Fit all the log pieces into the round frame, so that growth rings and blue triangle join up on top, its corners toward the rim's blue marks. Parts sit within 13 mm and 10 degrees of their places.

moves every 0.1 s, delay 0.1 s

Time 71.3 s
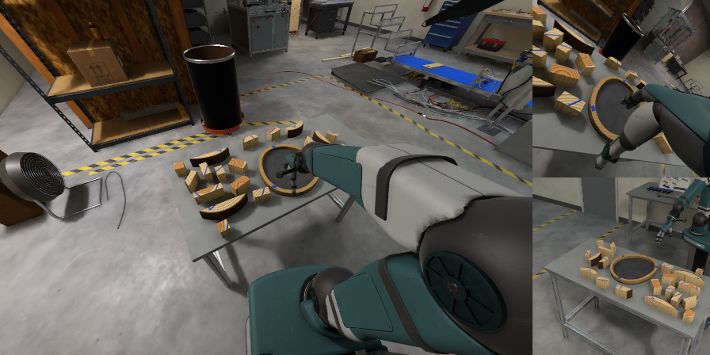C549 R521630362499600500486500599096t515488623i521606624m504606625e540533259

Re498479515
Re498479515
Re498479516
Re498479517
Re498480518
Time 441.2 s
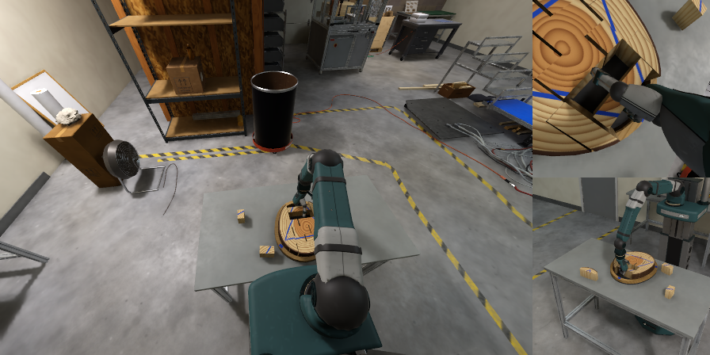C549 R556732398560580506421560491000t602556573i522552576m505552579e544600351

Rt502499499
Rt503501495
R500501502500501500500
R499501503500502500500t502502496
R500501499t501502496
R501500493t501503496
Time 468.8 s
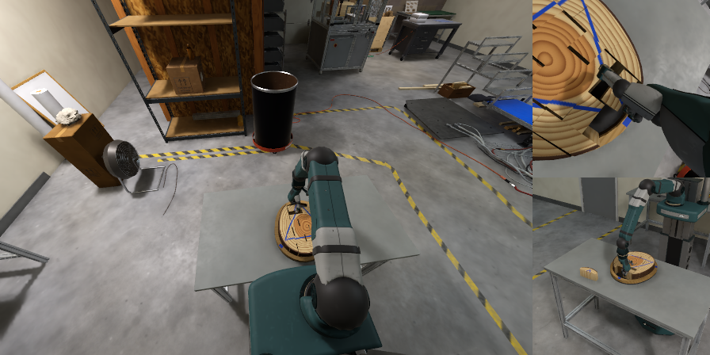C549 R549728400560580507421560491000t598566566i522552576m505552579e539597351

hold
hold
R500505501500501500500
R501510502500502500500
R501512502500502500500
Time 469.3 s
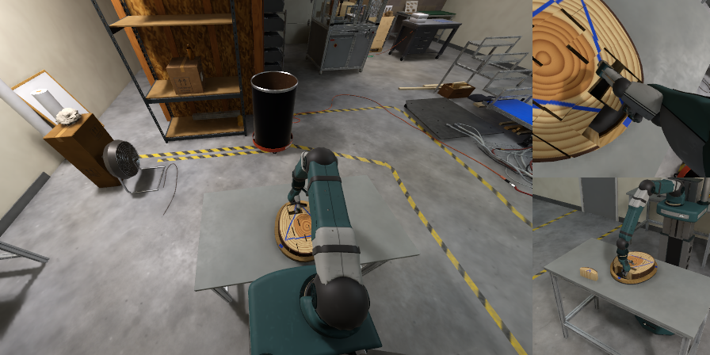C549 R549729401560580506421560491000t600565562i522552576m505552579e539598351

R501510501
R501506496500501500500
R501502491
R502500486
R502499484
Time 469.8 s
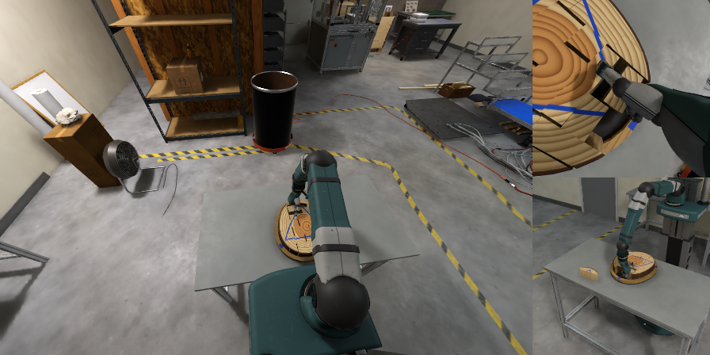C549 R550733398560580505420560493000t600565562i522552576m505552579e540601351

R501500487
R501500493t500500499
R500499499
R499496504
R499490505
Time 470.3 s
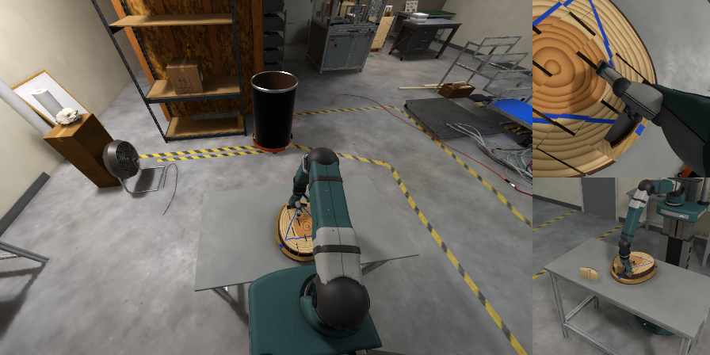C549 R550732394560580505420560493000t600565561i522552576m505552579e540598351

R499484503
R496473501500499500500
R491464500500498500500
R487468500500497500500
R486479500500497500500
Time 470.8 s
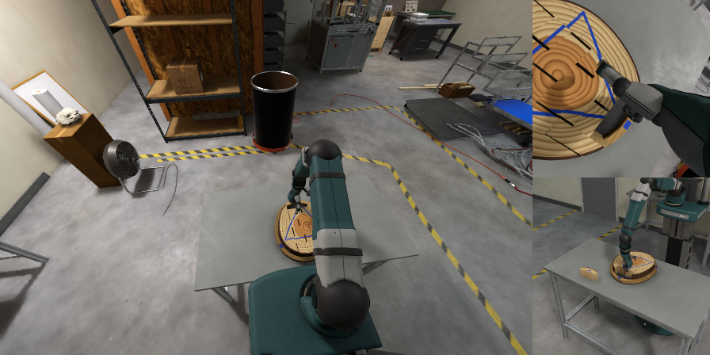C549 R547719396560580507421560492000t600565561i522552576m505552579e539589348

R490490500500498500500
R495496500
hold
hold
hold
R512500500500513500500
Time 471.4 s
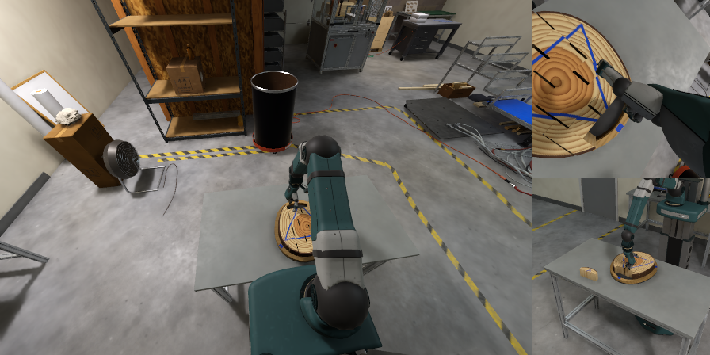C549 R543715396560580508421560490000t600565561i522552576m505552579e536584346

R525500499500527500500
R535501498500539500500
R539502496500546500500
R538502495500549500500
R534502494500549500500
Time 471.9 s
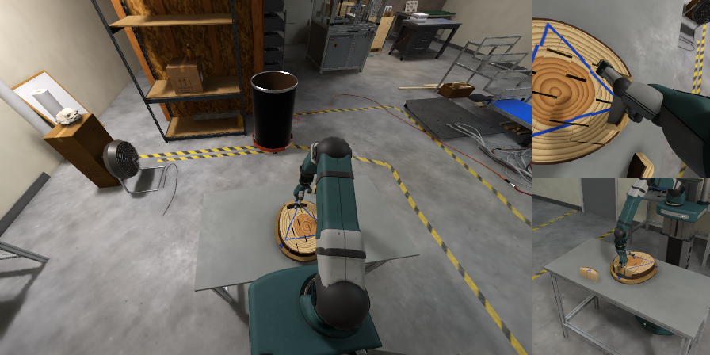C549 R557715393555580476427560532000t600565561i522552576m505552579e546586347

R530502495500550500500
R527502496500550500500
R524502498500550500500
R521502501500549500500
R519502505501549500500
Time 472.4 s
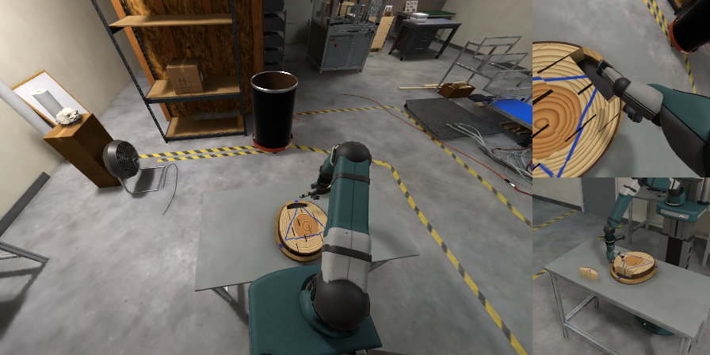C549 R571716390513580441483561578000t600565561i522552576m505552579e559588345

R517502508501550500500
R516502512500550500500
R515502517500549500500
R516502522500549500500
R517502524500548500500
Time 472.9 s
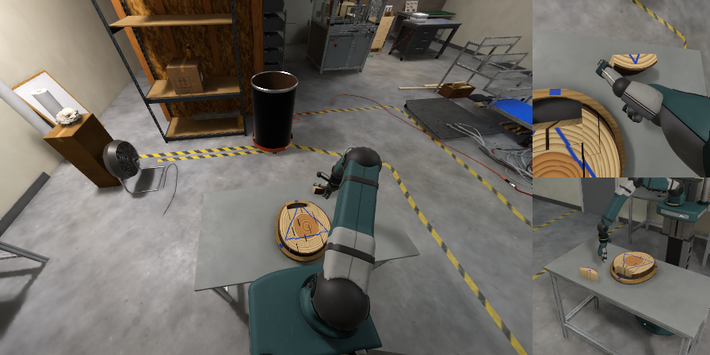C549 R579717396460580455553561559000t600565561i522552576m505552579e567593344

R516502523501541500500
R512502519501532500500
R507501512501518500500
R502500505500507500500
hold
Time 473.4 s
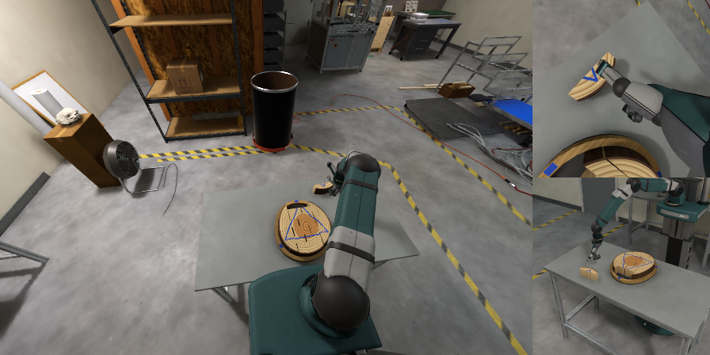C549 R585718408441580489579560514000t600565561i522552576m505552579e570600345

R500500500
hold
hold
R499503512501499500500t501499500
R498507524501498500500
R497515526500498500500
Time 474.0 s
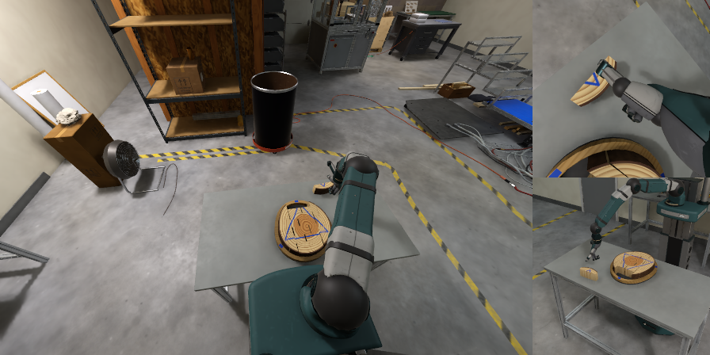C549 R585719412441580490579560514000t601564561i522552576m505552579e569602346

R498522522500498500500t501499500
R499527512
R500529504
R500523500t501499500
R500516499
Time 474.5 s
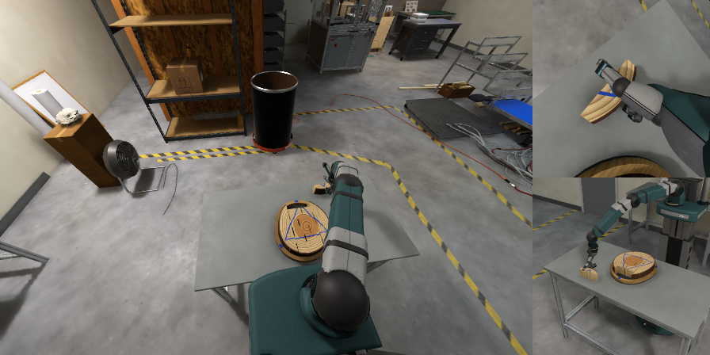C549 R584732419441580488578560515000t602563561i522552576m505552579e567624347

R500507500
hold
hold
hold
Rt501489509
Rt501488509
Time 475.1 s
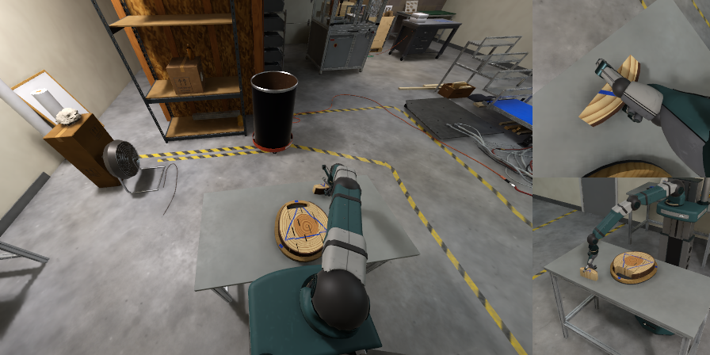C549 R584735419441580488578560516000t603562561i522552576m505552579e567628347

Rt491503513
Rt488509511
Rt487510509
Rt486511507
Rt486511505
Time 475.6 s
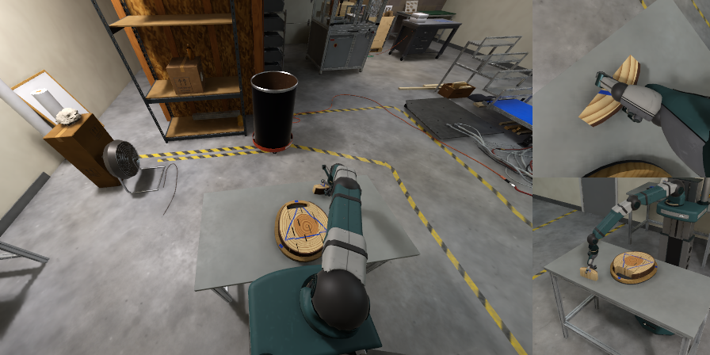C549 R584735419441580488578560516000t591564579i522552576m505552579e567628347

Rt487511503
Rt488511501
Rt489511499
hold
Rt491508500
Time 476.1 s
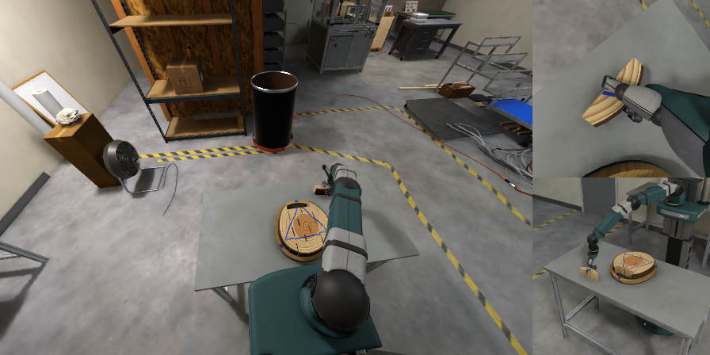C549 R584735419441580489578560516000t582574581i522552577m505552579e567628347

Rt491506501
Rt491506501
R500500500
R500495500t491506501
R500487500
R500473500t492505501
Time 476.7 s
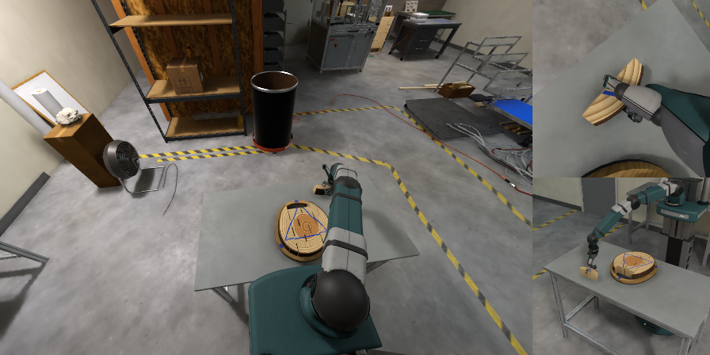C549 R584733419441580488578560516000t583574581i522552577m505552579e567627347

R500461500
R500461500
R500470500
R500482500
R501492500
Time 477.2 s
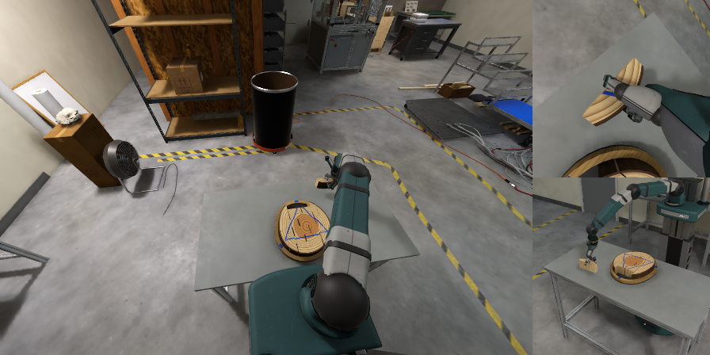C549 R584717419441580489578560516000t583574581i522552577m505552579e568610347

hold
R500499500
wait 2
Rm500496500
hold
Rm500496500
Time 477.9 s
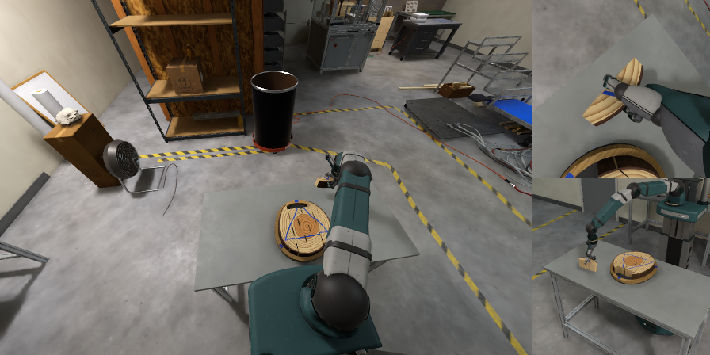C549 R584715419441580488578560515000t583574581i522552577m505551580e567608347

Rm500496500
Rm500496500
Rm500496500
Rm500496500
hold
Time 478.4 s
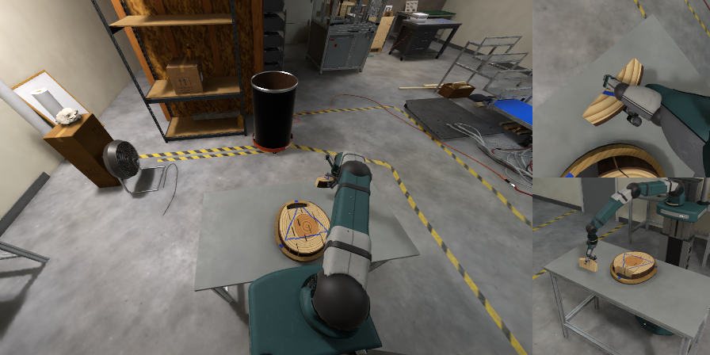C549 R584715419441580488578560515000t583574581i522552577m505544580e567608347

hold
B501500497
B502500490
B505500479
R501500500 B508500467
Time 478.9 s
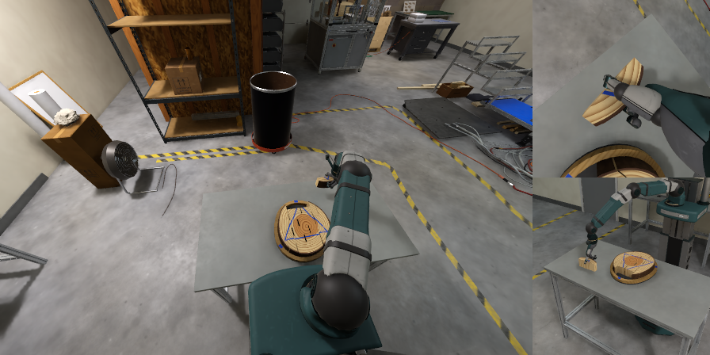C549 R584715419441580488578560516000t583574581i522552577m505542580e568608347

R502500501 B511500457
B513499448
R501500500 B515499440
R501500499 B517499434
B518499429
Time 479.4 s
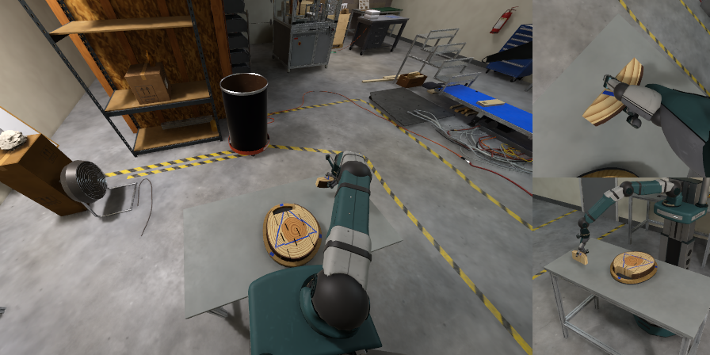C549 R585715419441580488578560516000t583574581i522552577m505542580e568608347

R501499500 B519499424
B520499421
B520498422
B520498422
B519499426
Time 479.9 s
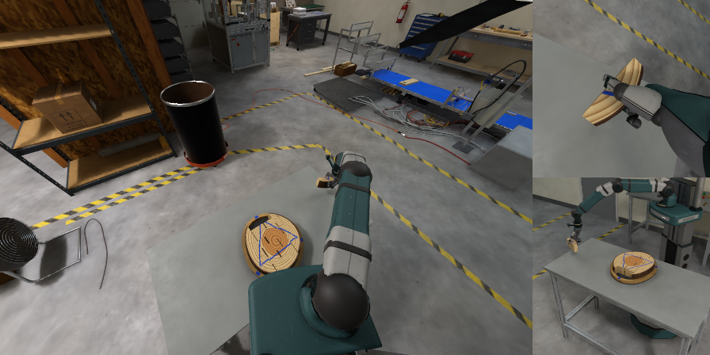C549 R585715419441580488578560515000t583574581i522552577m505542580e568608347

B518499431
B516499435
B514499441
B512499451
R499499500 B510499461
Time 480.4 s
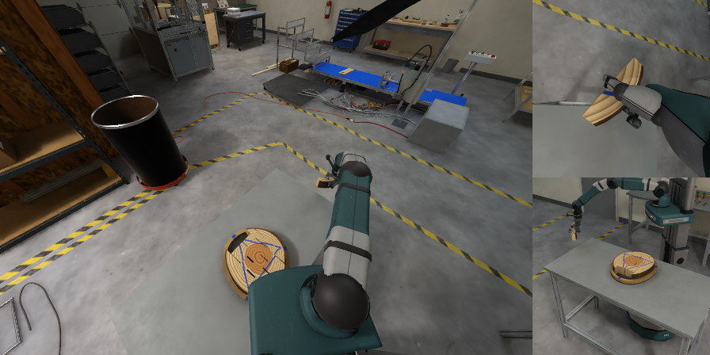C549 R585715419441580488578560515000t583574581i522552577m505542580e568608347

B508499472
B505500482
R498500500
hold
hold
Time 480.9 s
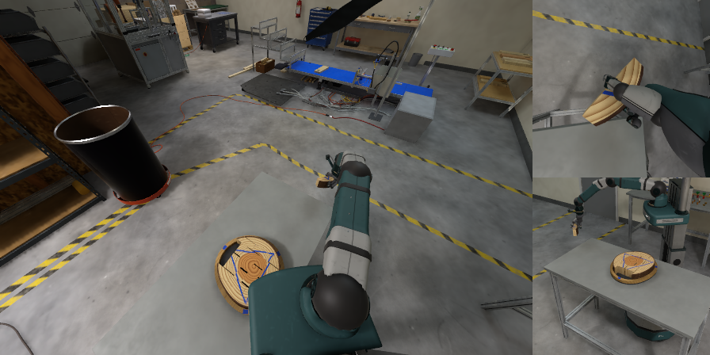C549 R584716419441580488578560515000t583574581i522552577m505542580e567608347

hold
hold
hold
hold
R488499487499491500500
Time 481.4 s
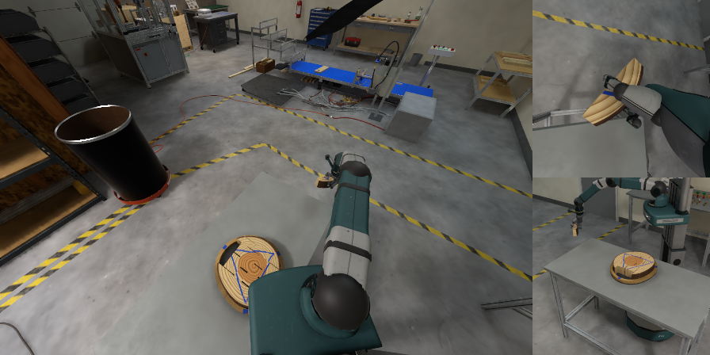C549 R584716419441580488578560515000t583574581i522552577m505542580e567608347

R475498474499481501500
R464496464498473501500
R459496459497468501500
R458497458497466502500
R459497459497465502500
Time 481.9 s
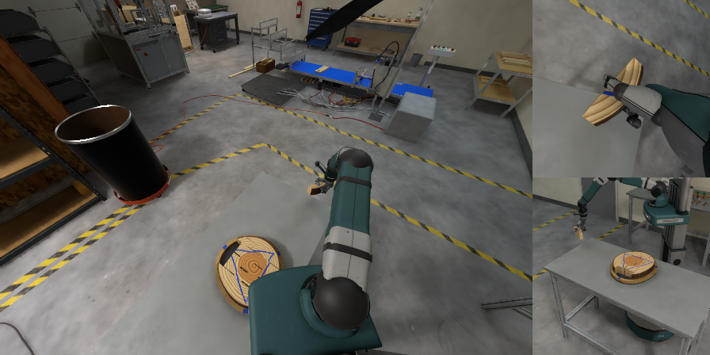C549 R570715404449578465567562541000t583574581i522552577m505542580e562594346

R459497462497464503500
R459497464496462503500
R459497467496461503500
R459498469497461503500
R458498471496460503500
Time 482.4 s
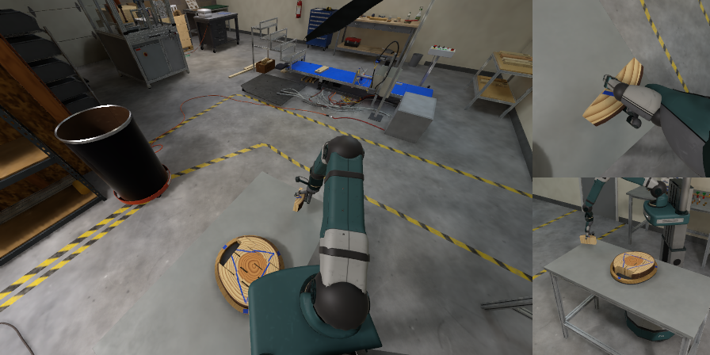C549 R549713382481574435523567570000t583574581i522552577m505542580e549582345

R458498474496459504500
R456499477496458504500
R454500479496457504500
R452500481496456504500
R449500483496454504500
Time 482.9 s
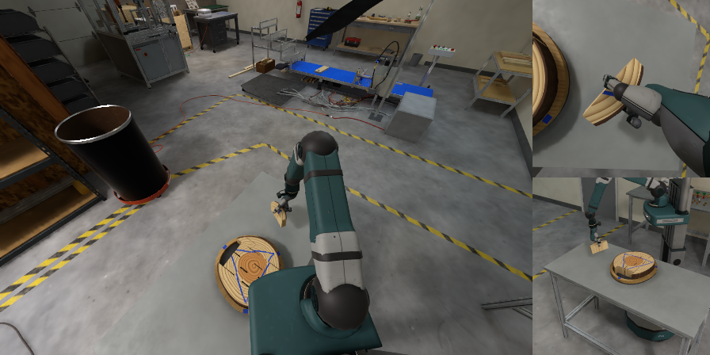C549 R526713368530570435464571560000t583574581i522552577m505542580e530578343

R446500485495453504500
R442501485495453504500
R439502484494453504500
R435502483494452504500
R432502481494451504500
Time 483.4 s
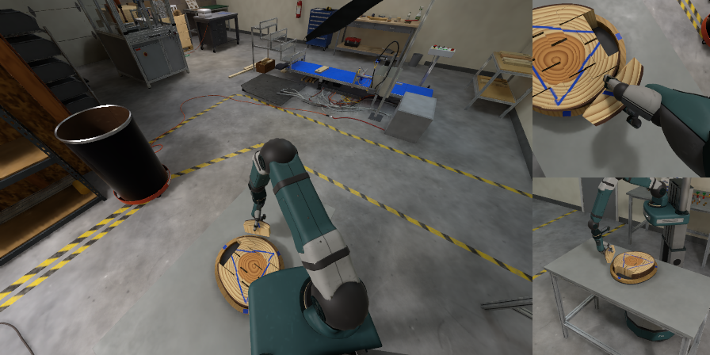C549 R497713359567569473428570502000t583574581i522552577m505542580e503581336

R430502479493452504500
R428503475492452503500
R429503474492454503500
R444504478494464503500
R465504486496477502500
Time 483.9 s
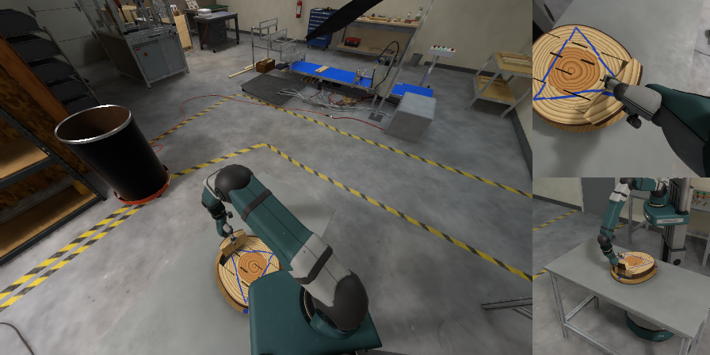C549 R457714347562574525454561435000t583574581i522552577m505542580e477589320

R483503494498488501500
R494501499
R499500501500499500500
hold
hold
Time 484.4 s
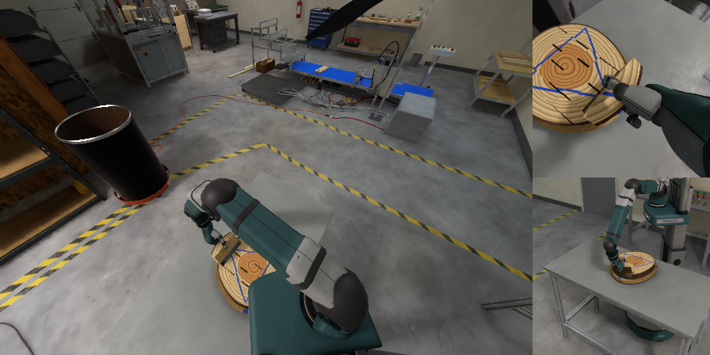C549 R446716343554576536469557424000t582574581i522552577m505542580e471593315

hold
hold
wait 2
R502499501
hold
hold
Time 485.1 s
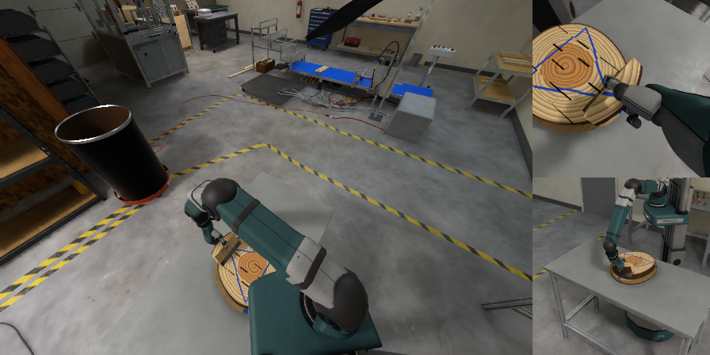C549 R447716343554576535469557424000t582574581i522552577m505542580e472593315

hold
R501500501
R501500502
R502501502500501500500
R502503502
R502508502
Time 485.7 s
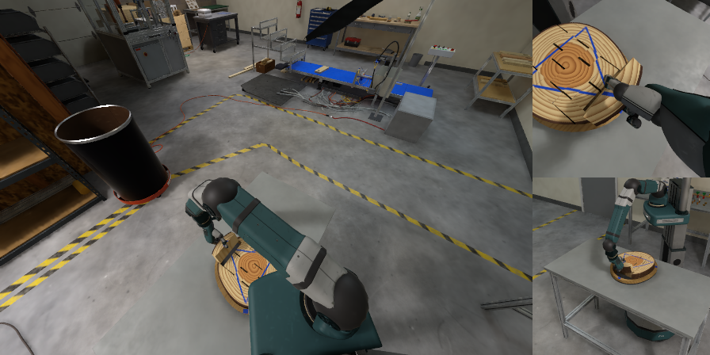C549 R447716344554576535468557424000t582574581i522552577m505542580e472593316

R502513501
R502515499
R502514499
R503513499
R504513499
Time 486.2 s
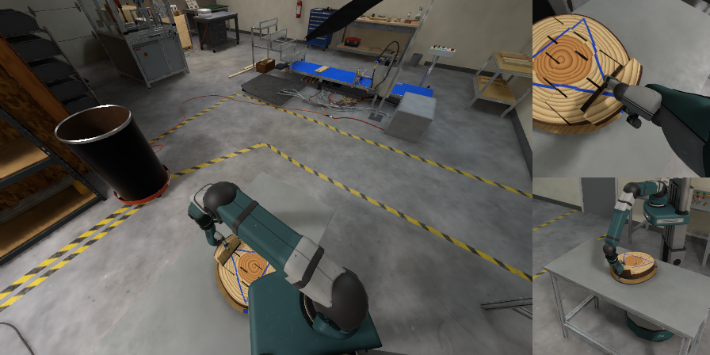C549 R448724344554576535468557424000t582574581i522552577m505542580e471598317

R502512500
R501512500
R501512501
R501511500
R501508501
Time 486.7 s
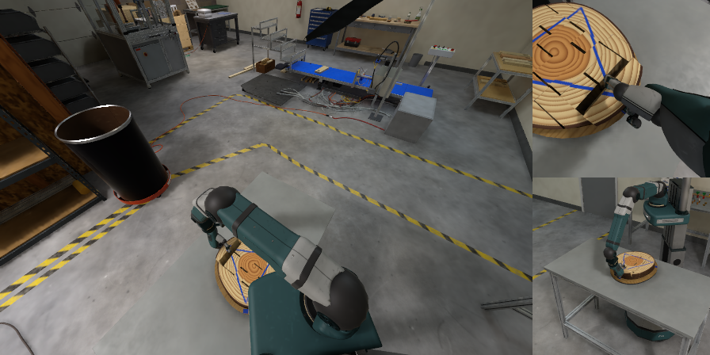C549 R449731343554576535468557424000t582574581i522552577m505542580e470604317

R501505501
R501503500
hold
hold
Rt511494496m501497497
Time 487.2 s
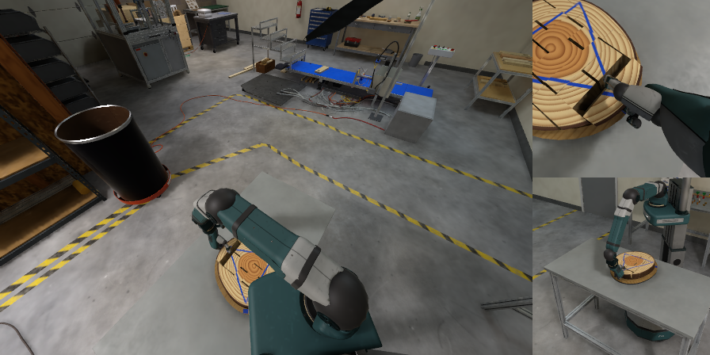C549 R449733343554576535468557424000t583574581i522552577m505542580e470607317

Rt514490494
Rt514490494m500497497
Rt510492494m500498497
Rt507495494m500498497
Rt504497495m500498497
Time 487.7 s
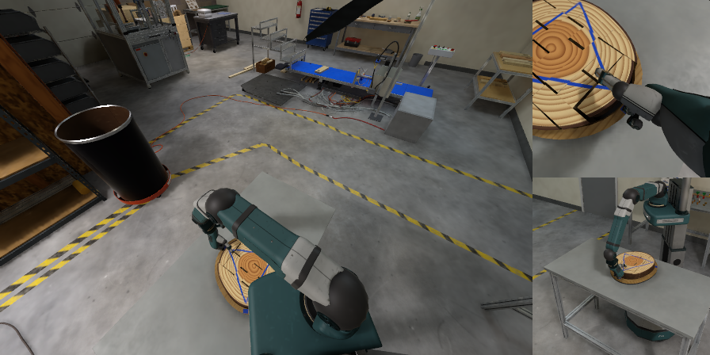C549 R449733343554576535468557424000t599563574i522552576m505538576e470607317

Rt504496495m500498497
Rt504496496
Rt504496496
Rt503496496
Rt503496496
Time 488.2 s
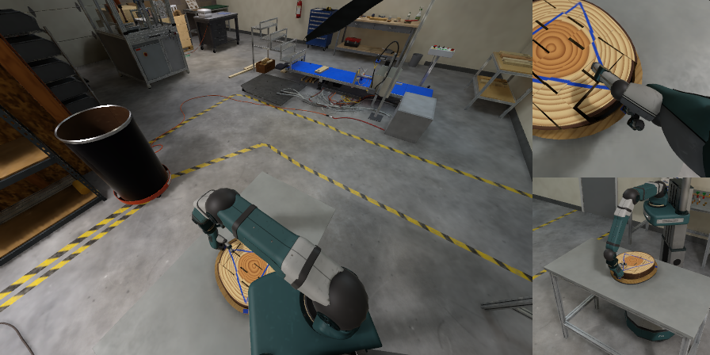C549 R449733343554576535468557424000t605558567i522552576m506536572e470607317

Rt503496497
Rt501498498
Rt501499498
hold
R500500500t500501499
hold
Rt500501499
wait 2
R496489503t501502496
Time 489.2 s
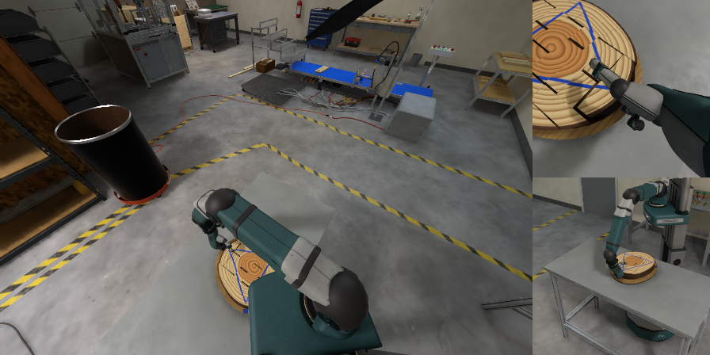C549 R449733343554576535468557424000t608555562i522552576m506536572e470607317

R493478505
R493471505t501501497
R495469504
R497479502
R499491501
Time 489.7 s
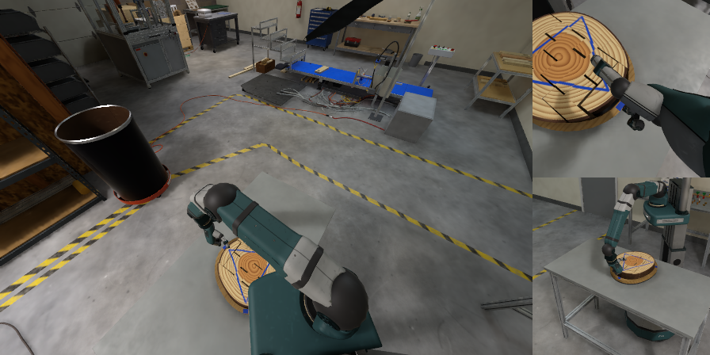C549 R446721346554577535468557424000t609556558i522552576m506536572e471599317

hold
hold
hold
R496487487504502503500t484520513i500514520m499516516
R492473473508503507500t462536520i501525527m499544537
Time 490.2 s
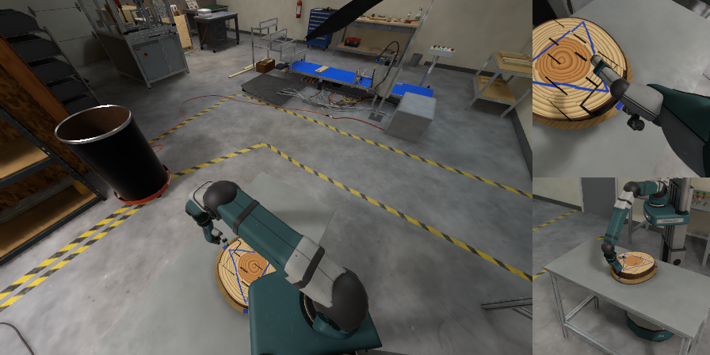C549 R446719346554576535468557424000t609556558i522552576m506536572e471597317

R490461461510503510500t458536518m500541534
R490456457510504512500t473520509m500533520
R491461462508504511500t489506504i500508503m499515505
R494470471505503509500t494503502
R496484484503502505500
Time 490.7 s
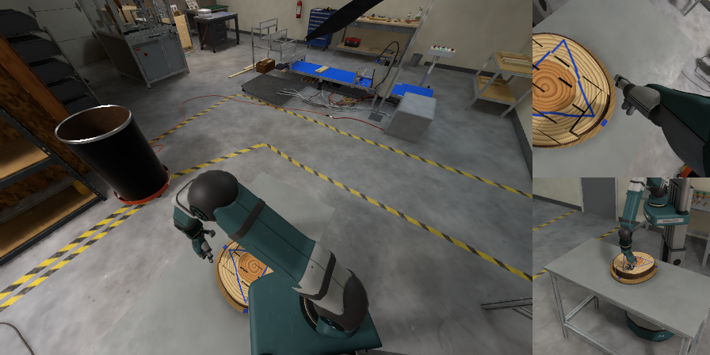C549 R440700327542579544453561437000t569593579i523577604m505582611e475570301

R498494494501501502500m500501500
R499498499
hold
hold
hold
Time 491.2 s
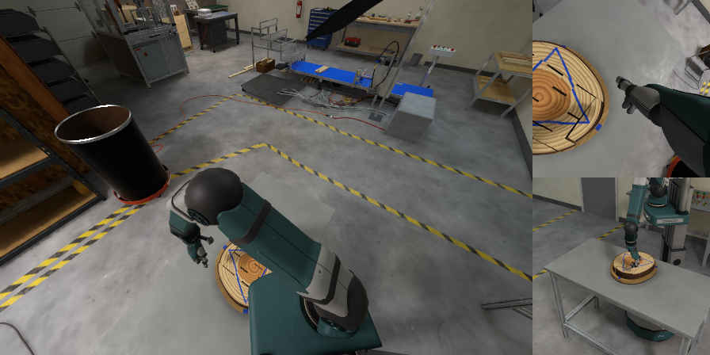C549 R439695322539580546448560439000t565595580i523580605m504584611e477564296

hold
hold
hold
hold
hold
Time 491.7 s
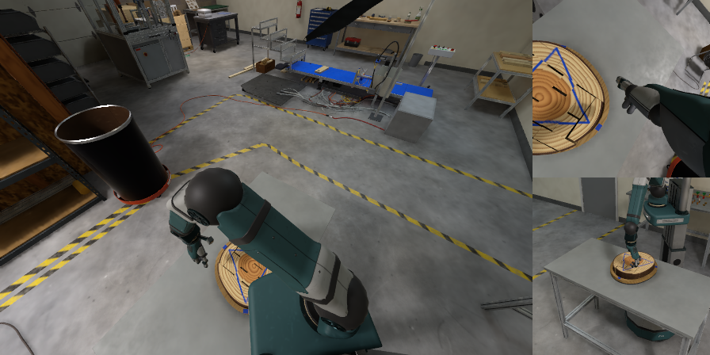C549 R439696322539580546448560439000t565595580i523580605m504584611e477565296

hold
hold
hold
hold
hold
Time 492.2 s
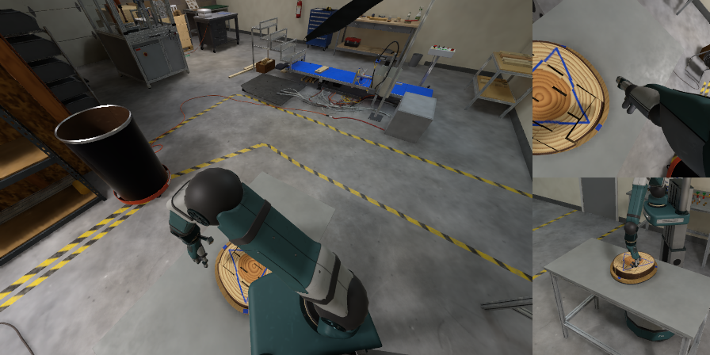C549 R439696322539580546448560439000t565595580i523580605m504584611e477565296

done
